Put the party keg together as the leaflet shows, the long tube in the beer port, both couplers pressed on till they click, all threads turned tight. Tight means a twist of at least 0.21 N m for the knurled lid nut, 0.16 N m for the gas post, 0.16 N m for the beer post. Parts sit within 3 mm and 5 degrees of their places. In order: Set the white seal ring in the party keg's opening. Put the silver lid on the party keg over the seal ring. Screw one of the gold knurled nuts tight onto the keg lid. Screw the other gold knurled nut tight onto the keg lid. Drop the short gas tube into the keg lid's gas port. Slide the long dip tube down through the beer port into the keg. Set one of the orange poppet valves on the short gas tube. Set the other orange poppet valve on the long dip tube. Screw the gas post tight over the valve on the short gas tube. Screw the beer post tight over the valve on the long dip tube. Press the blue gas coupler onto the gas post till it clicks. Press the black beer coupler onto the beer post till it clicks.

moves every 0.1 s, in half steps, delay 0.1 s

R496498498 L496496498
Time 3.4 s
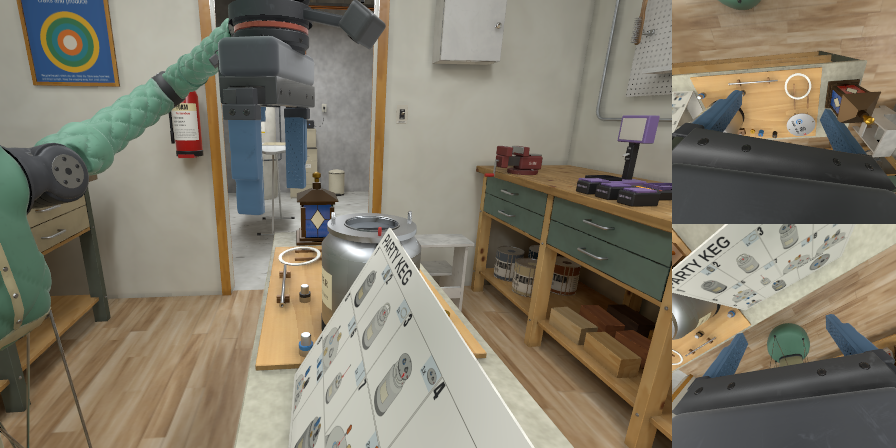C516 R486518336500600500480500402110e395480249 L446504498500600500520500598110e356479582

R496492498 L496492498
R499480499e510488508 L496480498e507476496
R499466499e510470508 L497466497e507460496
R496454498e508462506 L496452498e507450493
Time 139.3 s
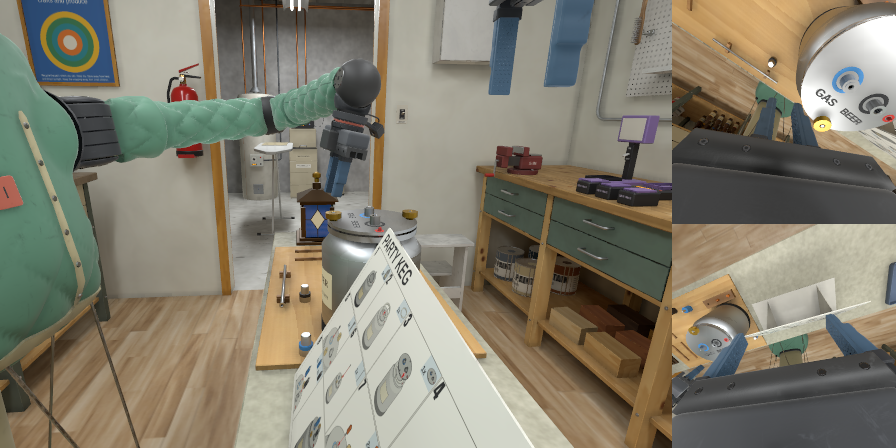C516 R544493340500600500498500400110e470455238 L496539439479598500551511414023e447498547

L436570534520436504500
L446590527518436508500
L453604523517436509503e469532517
L458608519517436509500
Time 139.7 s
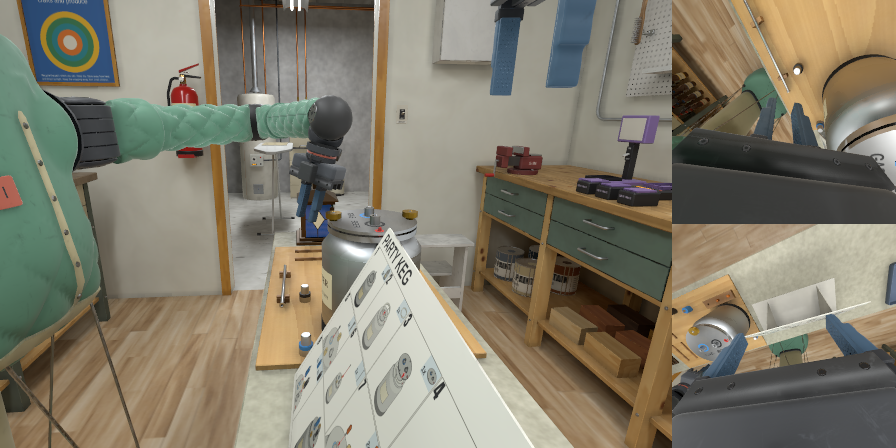C516 R544493340500600500498500400110e470456238 L483557447475597502584523450023e434504554

L459606518515440511500
L462602515514444512500
L468590513511450512500
L477574507505464509500e494522500
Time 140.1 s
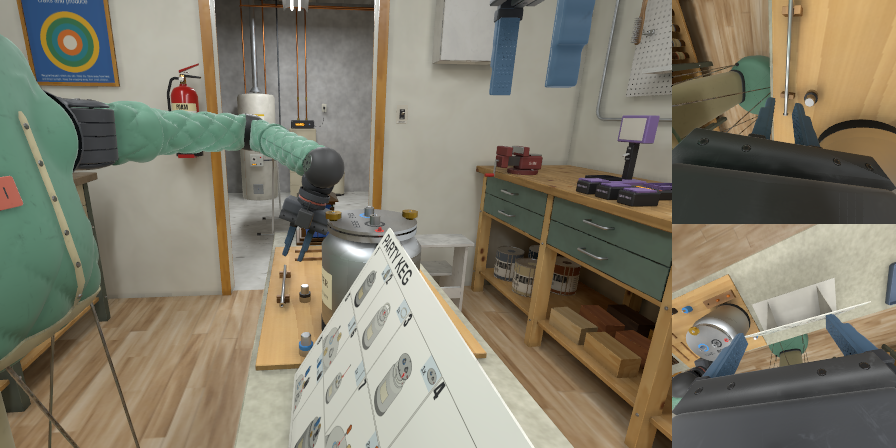C516 R544493340500600500498500400110e470456238 L474580451466594499594534495026e427511558

L486558505503478506500e499512501
L493538501501490501500
L496522498
hold
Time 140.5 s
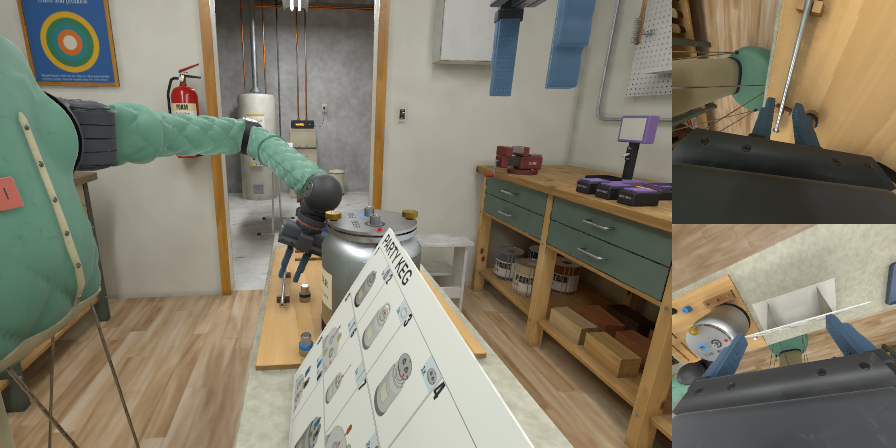C516 R544493340500600500498500400110e470456238 L472592452463593496592538509026e425515558

hold
hold
L494506500
L490516498500502500500
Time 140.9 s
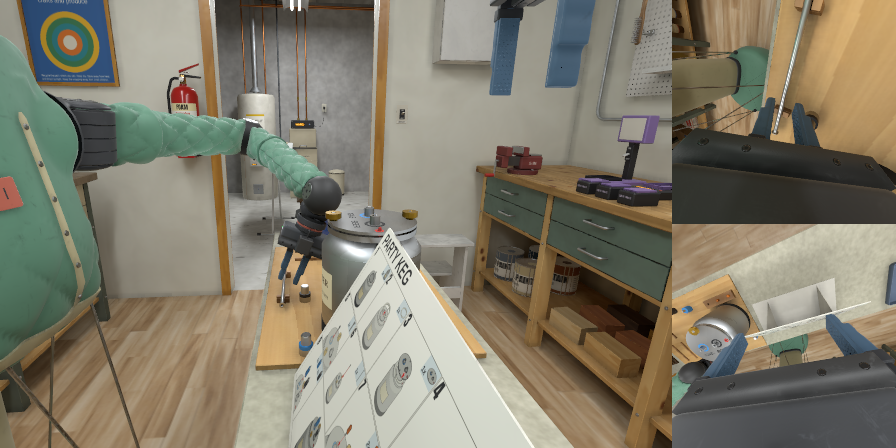C516 R544493340500600500498500400110e470456238 L472593452463593496592537509026e425515558

L486524496
L485526498
L487520498
L492512497
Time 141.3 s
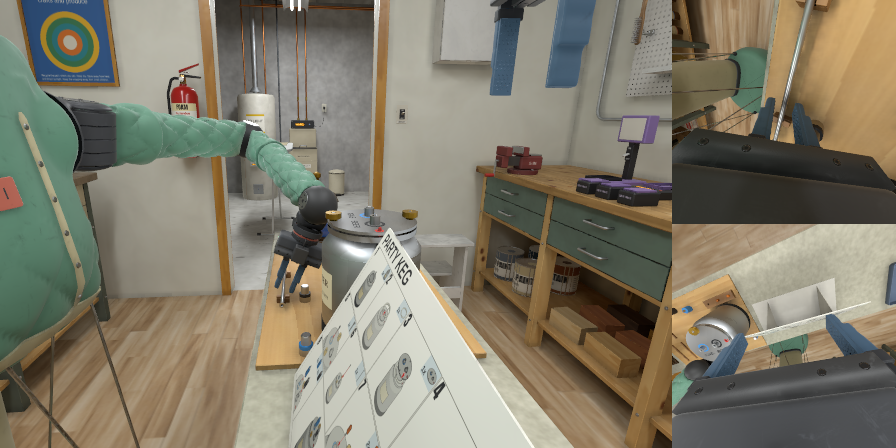C516 R544493340500600500498500400110e470456238 L469599452463593496592538508026e425517558

L494504497
L496502498
hold
hold
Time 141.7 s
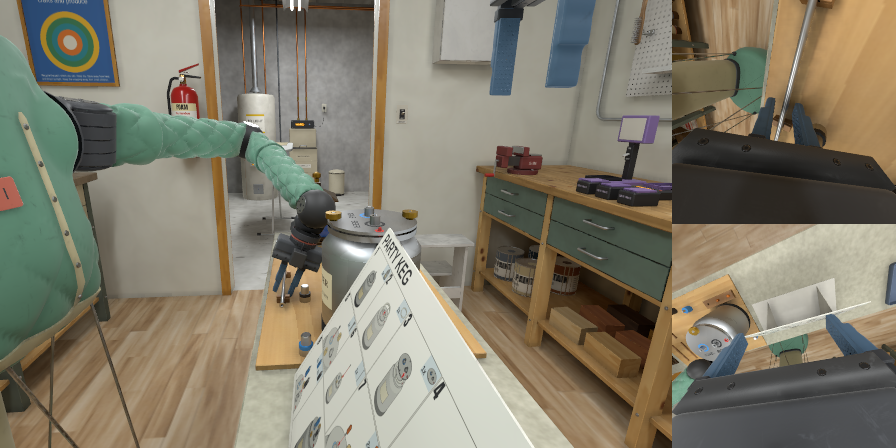C516 R544493340500600500498500400110e470456238 L468601452463593496592537508026e425518558

L499496499
hold
L499496499500500500474
hold
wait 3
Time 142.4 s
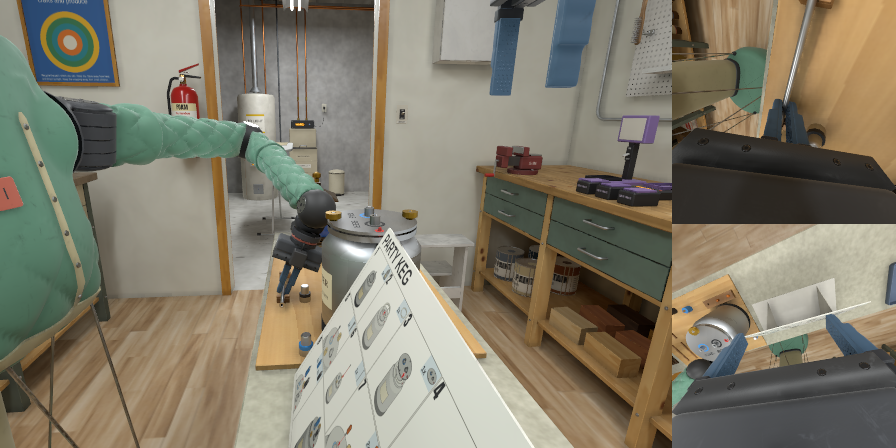C516 R544493340500600500498500400110e470456238 L469601452463593496592538508007e425518558

hold
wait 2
L497486497
L497470497
L503444492494498500500
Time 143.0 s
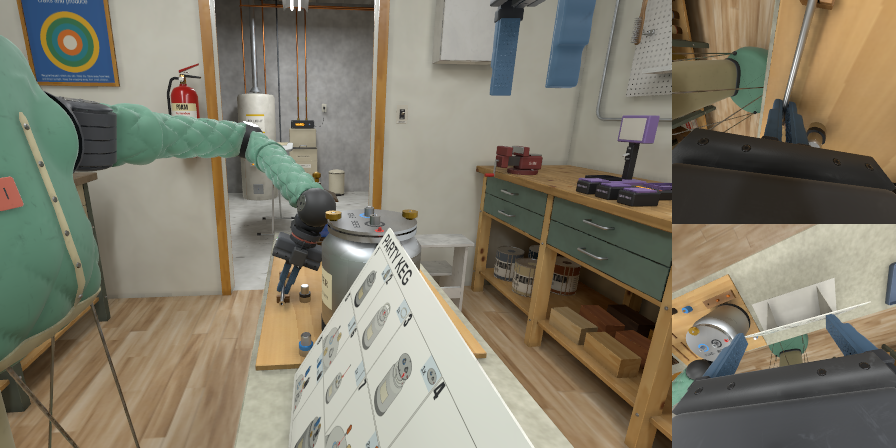C516 R544493340500600500498500400110e470456238 L468599452463593496592537508007e425518558

R496496498500500500497 L512422484485494498500
R494492508 L524404473472490496500
R488486522500500500487 L534392464461486495500e474476510
R481476544 L539386460455484492500e471478510
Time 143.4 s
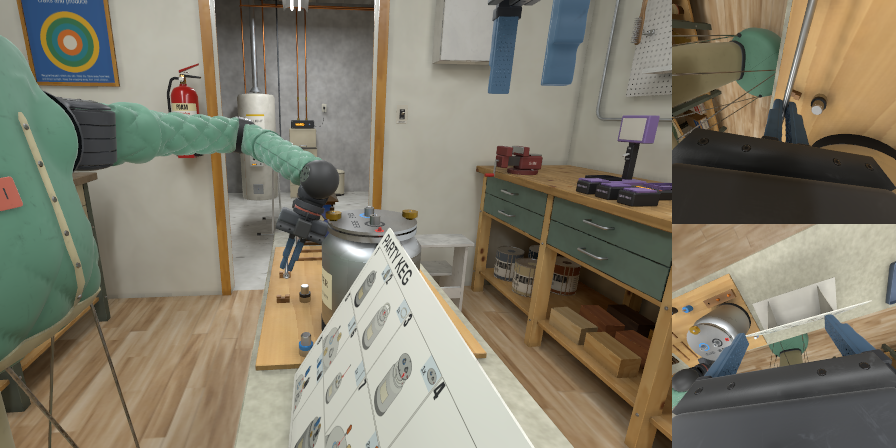C516 R544493342500600500498500400098e470455239 L472581448465592480593537508007e420514561

R473466565500500500487 L539386460455484489500e474480510
R465458583e522474563 L539384460455486489500
R460452593501500499487e525466572 L540380461455486489500
R458448600e526464579 L542378460455484486500
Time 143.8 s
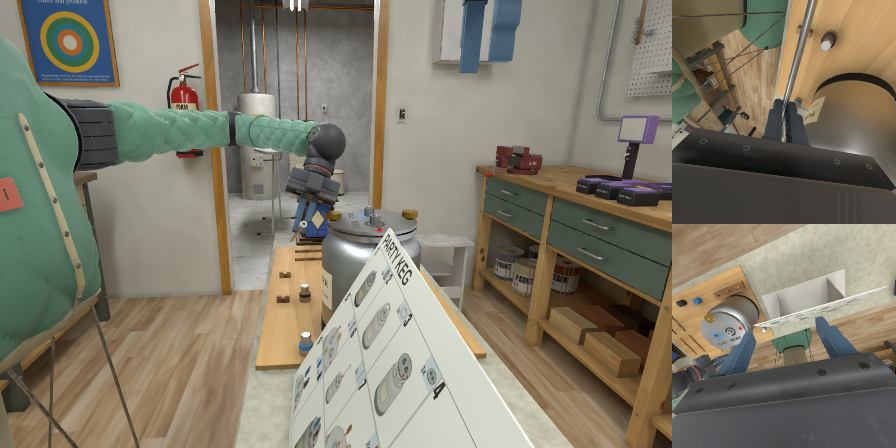C516 R538485358500600500498500400074e473450248 L481556439475581447594533506007e412509563

R458450597500500500486e524468583 L542382460457482485500
R458448597e521468589 L542380460456484484500
R460448598501500499487e518468592 L543378461457484482500
R458450600e515468594 L542378462457484482500
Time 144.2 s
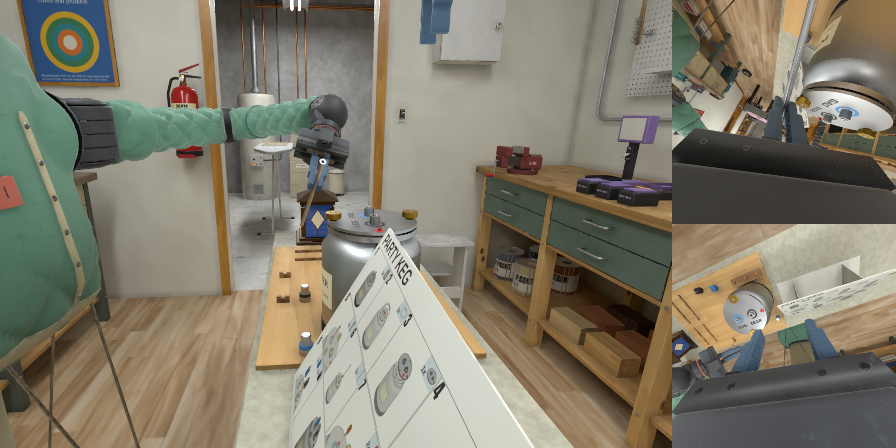C516 R529474380500600499498499400047e477441264 L491530431491562422597524508007e408506564

R457450598501500501489e513470596 L544376463457484479500
R463454587e510476588 L549382461457484477500
R466460576501500499494e507480582 L553386455456484475500
R473468559501500499500e505488568 L562408449457484477500
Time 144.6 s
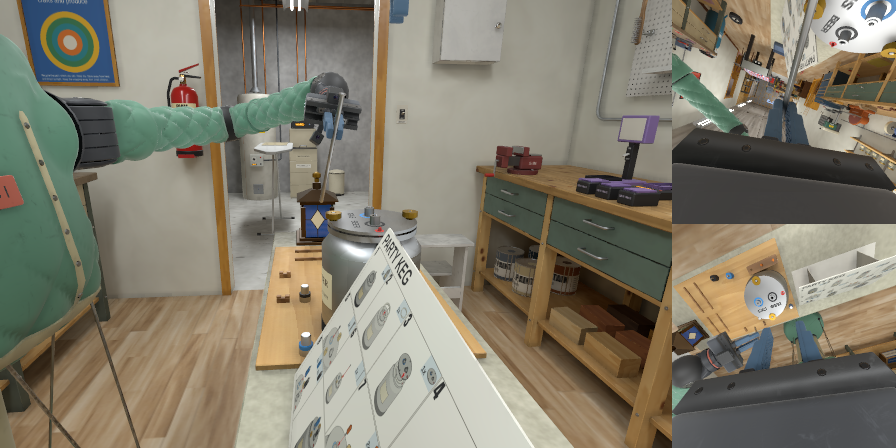C516 R522464402500600500498500400027e478432283 L501504423509534406598512513007e409505564

R478476544e507494556 L566432448461484478500
R487498528e511504539 L562456452468486480500e563546478
R492520512e513512523 L550478460478488485500e559564476
R494524503 L534490472485492489500e543558482
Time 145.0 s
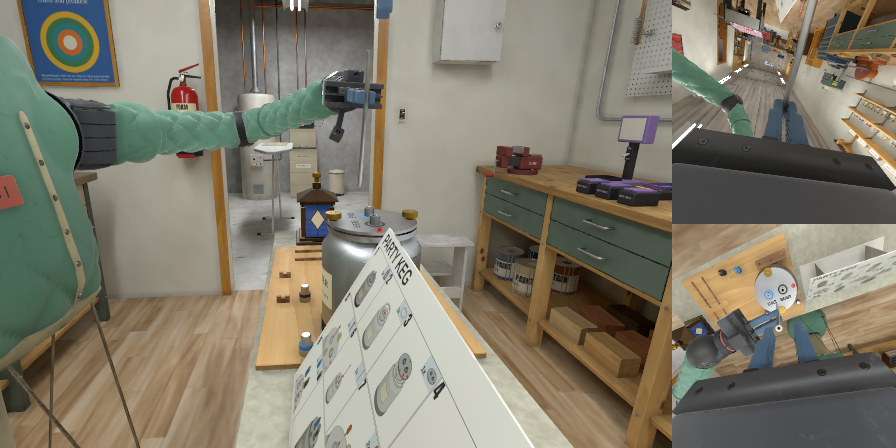C516 R518462411500600500498500400027e478429292 L514491413521507403598502522007e420509561

R496516498 L519494483492496494500e529540487
R494506497 L506494489496498498500e516522494
hold
hold
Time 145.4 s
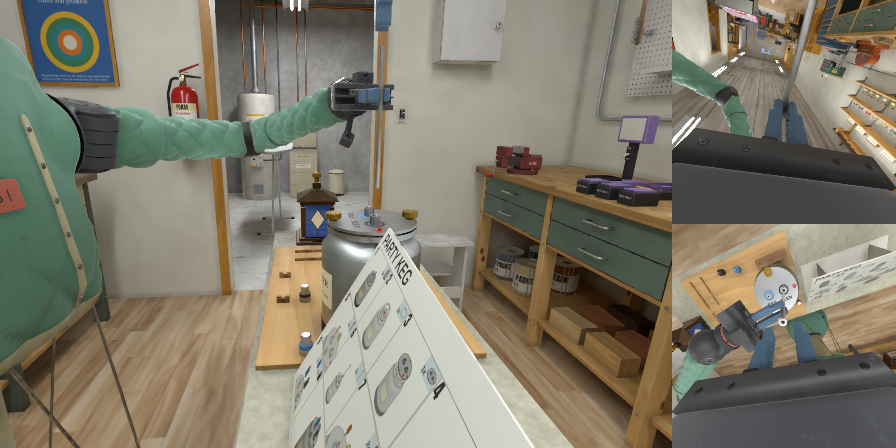C516 R518466412500600500498500400027e479431292 L519490410524500403597500524007e426516558

hold
hold
hold
R497496497 L499498496
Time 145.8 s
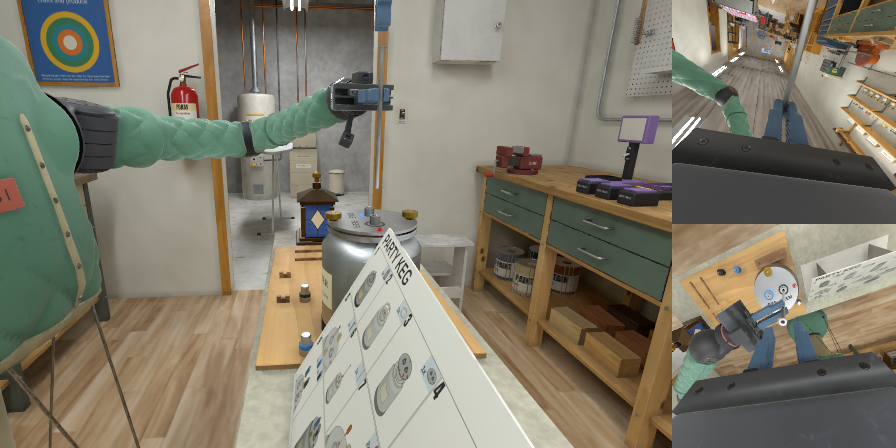C516 R518466411500600500498500400027e479431292 L518491410524500403597500524007e426517558

R496494496
hold
hold
hold
hold
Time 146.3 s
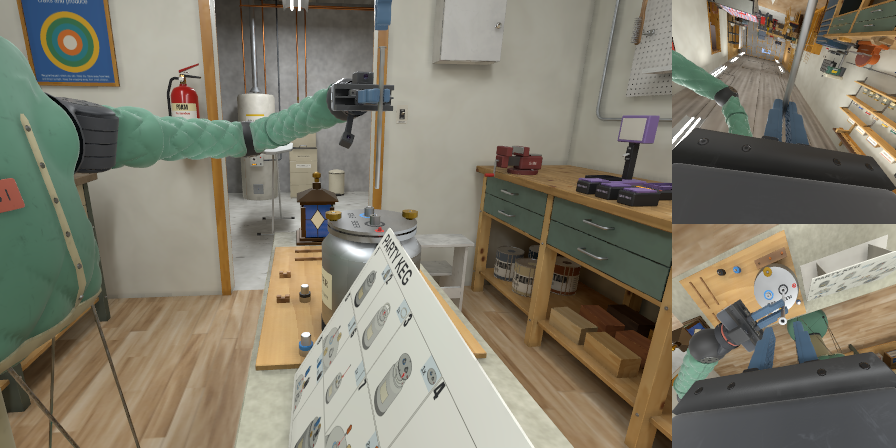C516 R518466411500600500498500400027e479431292 L519491410524500403597500524007e426517558

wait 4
R496506498
R497518500
R500526500
R501528499
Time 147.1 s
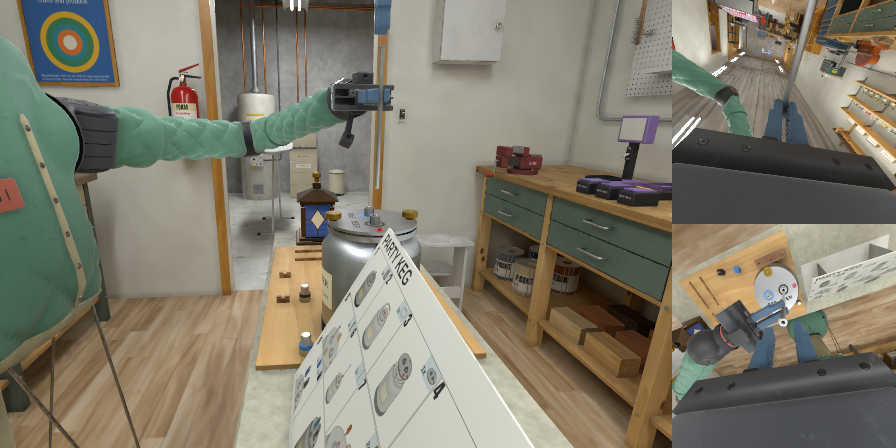C516 R518468412500600500498500400027e479432292 L519491410524500403597500524007e426517558

R499522499
R496512498
R494504497
hold
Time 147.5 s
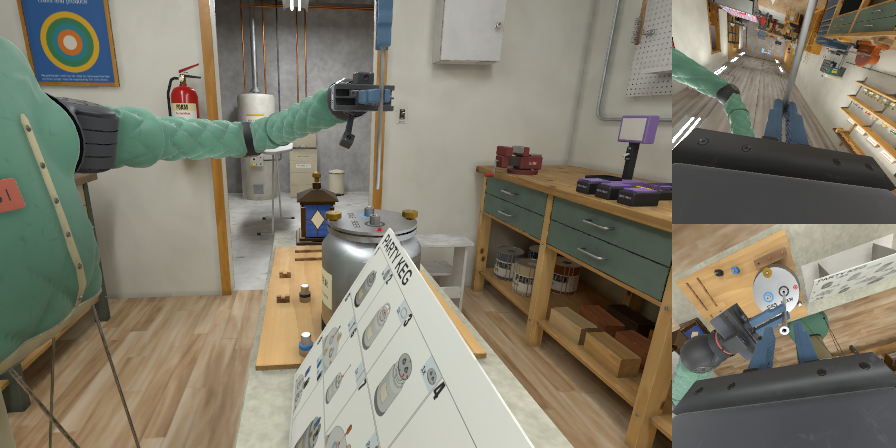C516 R518473412500600500498500400027e481434291 L519491410524500403597500524007e426517558

R497498497
hold
hold
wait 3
R494496497
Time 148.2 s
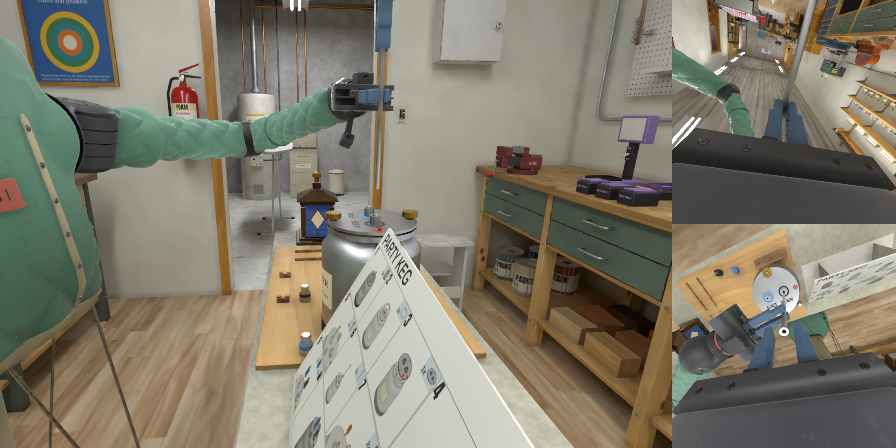C516 R518474412500600500498500400027e481435291 L519491410524500403597500524007e426517558

L494496497
hold
L497496497
hold
R497496497500500500473
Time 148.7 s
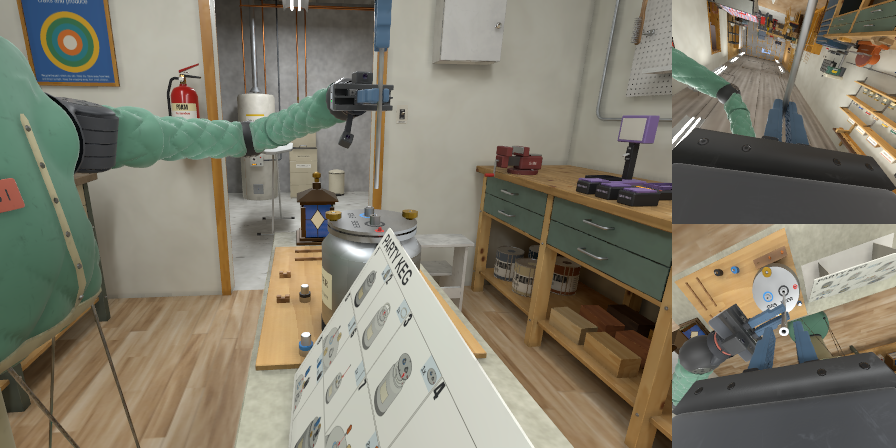C516 R518473412500600500498500400027e481434291 L518491410524500403597500524007e426517558

Re506500513
hold
hold
hold
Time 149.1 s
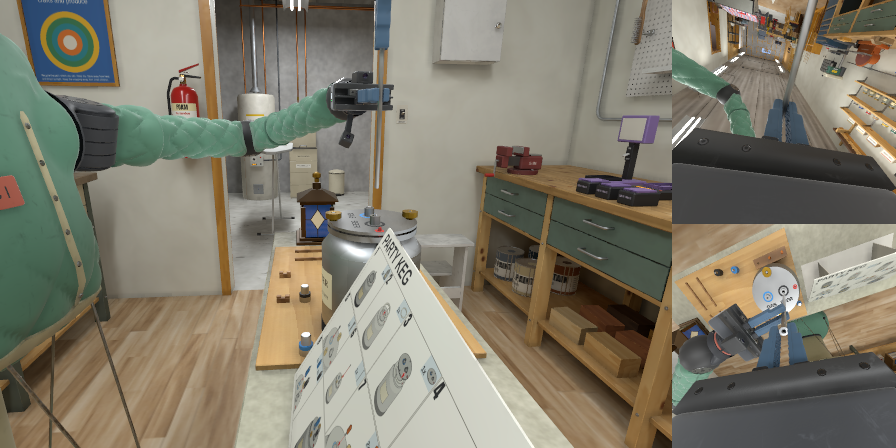C516 R518473412500600500498500400012e481433291 L518491410524500403597500524007e426516558

R499498499
hold
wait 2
L497496497501500499523
hold
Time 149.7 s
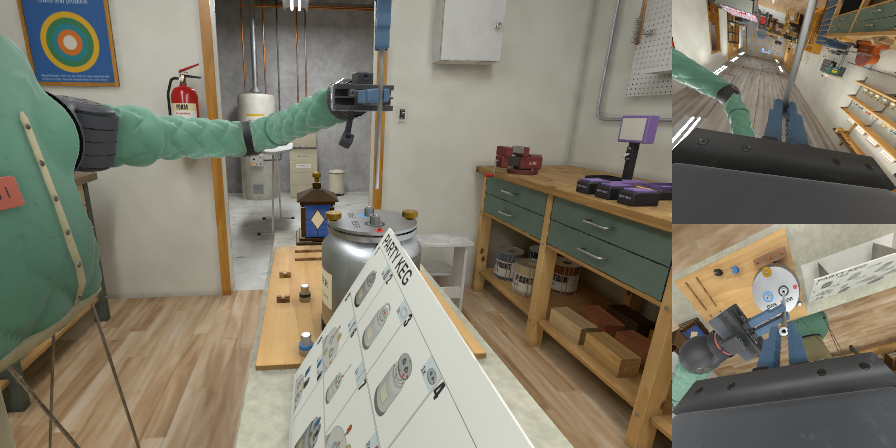C516 R518473412500600500498500400012e481433291 L518491410524500403597500524007e426516558

hold
hold
L496496504
L492496512e493520501
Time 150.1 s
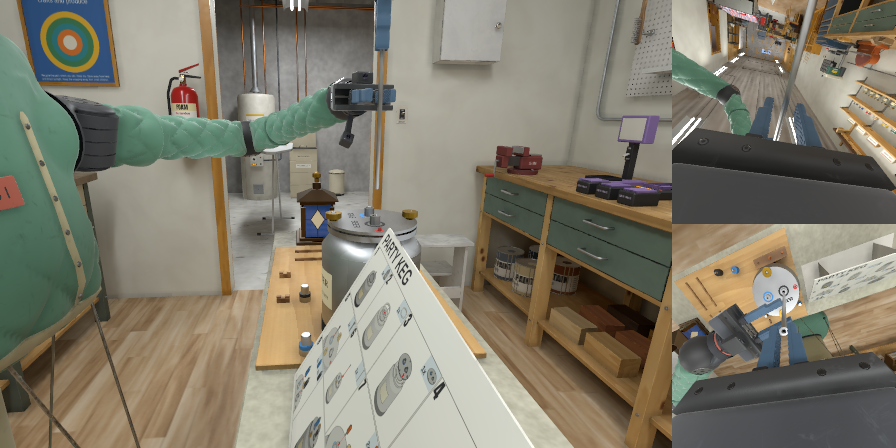C516 R518474412500600500498500400012e481433291 L518491410524500403597500524030e426516558

L488496532e477530507
L482498554e457532515
L480500564e445518517
L481500563e447502516
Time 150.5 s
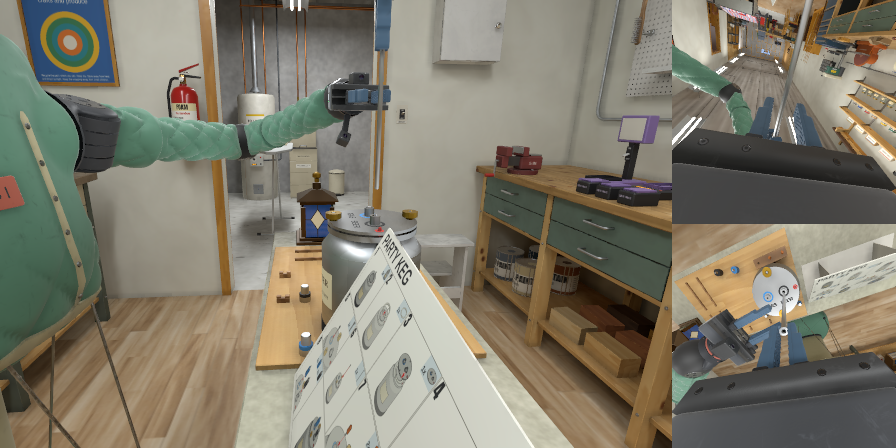C516 R518474412500600500498500400012e481434291 L516491417524501403597500524030e419520560

L484504554510504502500e463484512
L485514552527510506500e474480510
L486514562541514509500
L483524574549518510500
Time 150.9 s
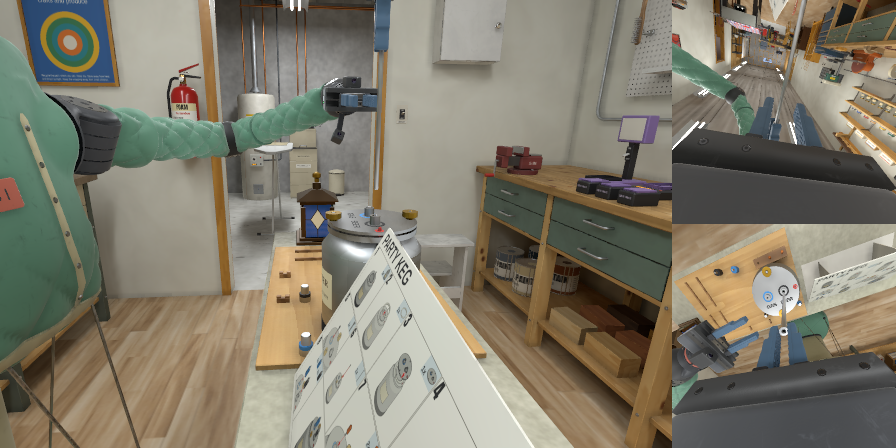C516 R518474412500600500498500400012e481434291 L513493431521510403598499521030e409517564

L480532585556518509500
L480530588558518507500
L480528591559520506500
L483526588559520503500
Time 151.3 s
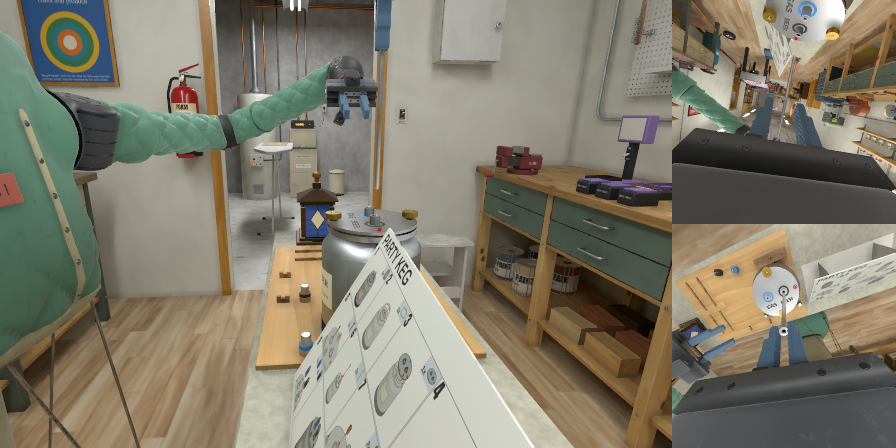C516 R518474412500600500498500400012e481433291 L510499450507548413600499508030e406511565

L483526591559520500500e526488496
L483526591559520500500e523488496
L482522594560518497500e520492495
L484522595560520495500e513492496
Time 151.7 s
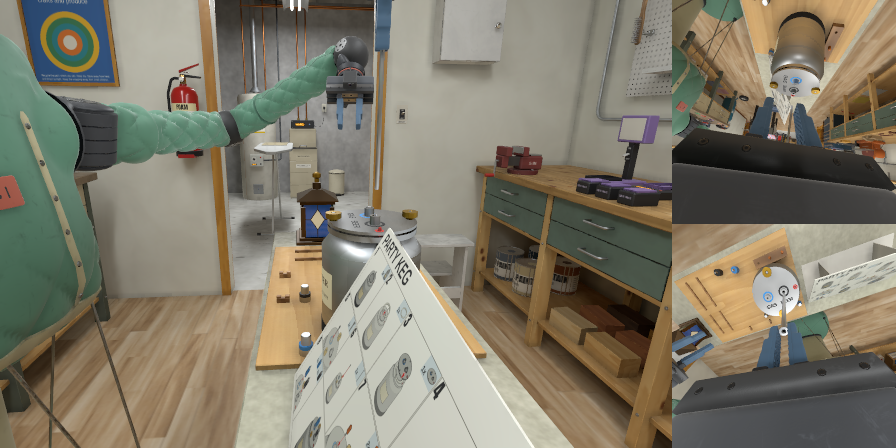C516 R518474412500600500498500400012e481434291 L507506471496580441600499493030e409508564

L484520593556520493500
L487516584553518493500
L491512570546514491500
L494508556536512492500
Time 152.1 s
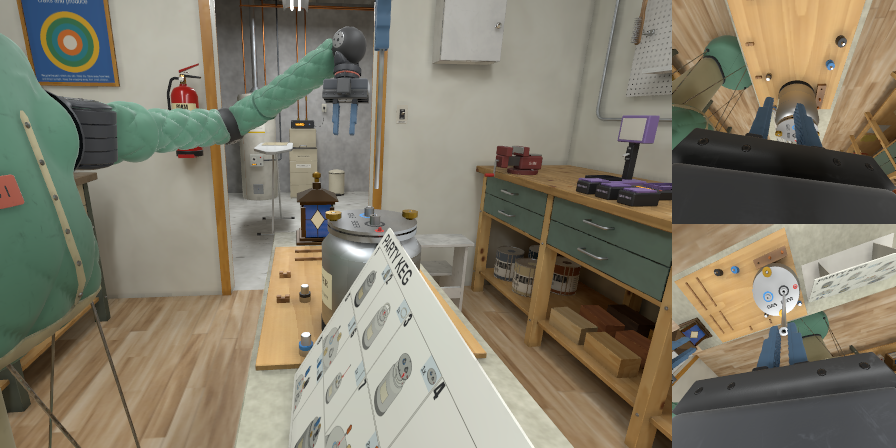C516 R518473412500600500498500400012e481433291 L504511491495597478598500479030e408507564

L494506541527508494500
L496502525519506497500
L497500511509504498500
L497498503
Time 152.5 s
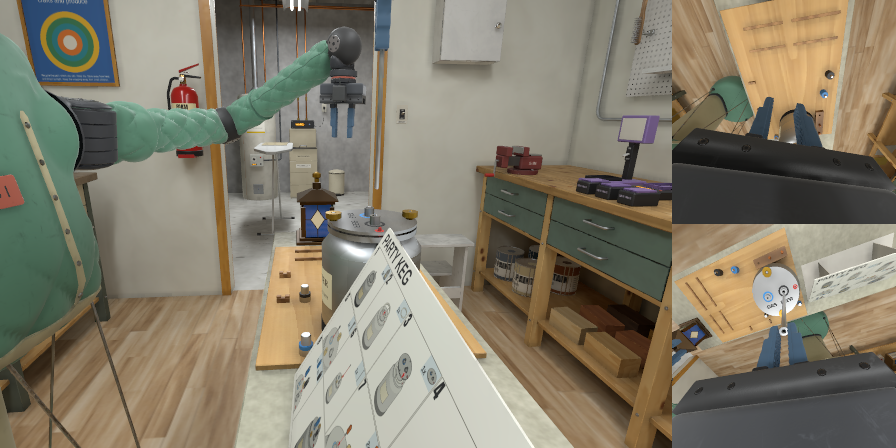C516 R518473412500600500498500400012e481433291 L504513501499600498596500473030e406506565

hold
hold
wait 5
R497508497
R496522498
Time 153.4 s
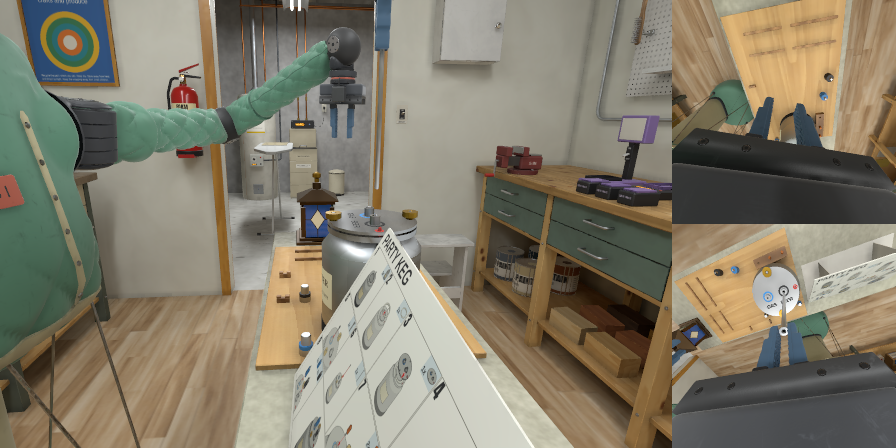C516 R518474412500600500498500400012e481433291 L504513502500600500596500472030e406506565

R496536498
R496542498
R497534497
R497520497
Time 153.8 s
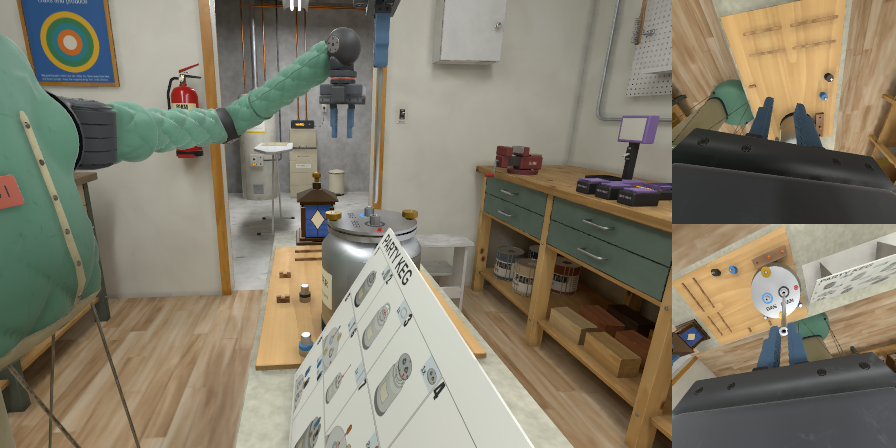C516 R518481412500600500498500400012e483437290 L504513502500600499596500472030e406506565

R496510498
R496508498
R497508497
R499510499
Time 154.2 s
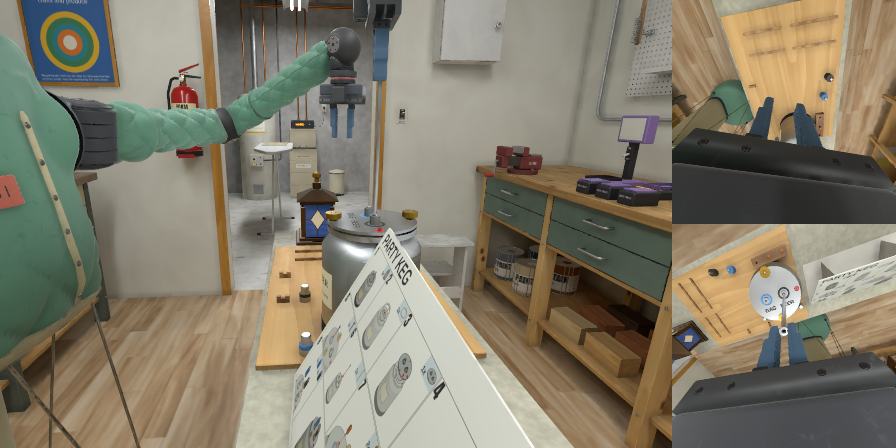C516 R518485412500600500498500400012e484439289 L504513502500600499596500472030e406506565

R499512499e506508513
R497510497
R496504496
hold
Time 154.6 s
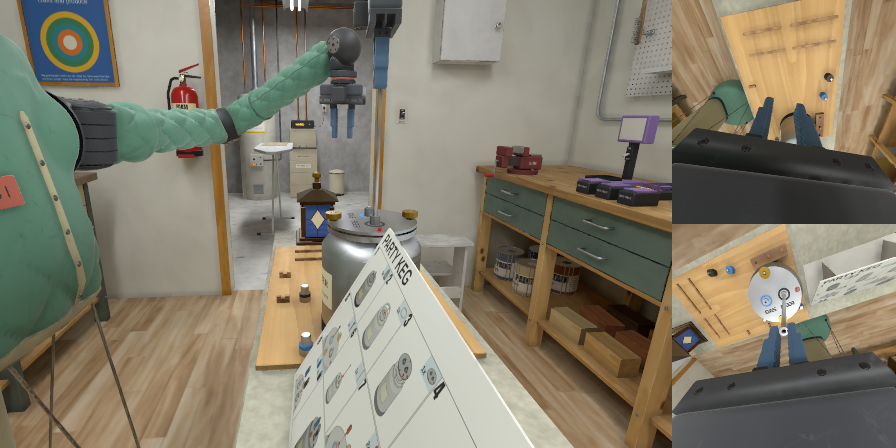C516 R518488412500600500498500400012e484439289 L504513502500600500596500472030e406506565

hold
hold
R499502499
R499510499
